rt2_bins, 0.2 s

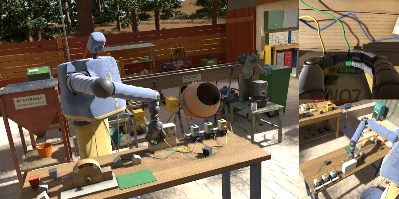R 608 8 70, -7 3 -100, -54 -84 1, 8, tips 0 -17 158, 15 10 159, -15 17 160. Base. Camera 1750 -1280 852, -65 72 -25, 75 65 -9

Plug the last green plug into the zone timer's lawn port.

0 129 127 131 128 128 128 228 128 123 131 128 134 130 128 132 131 128 128 128
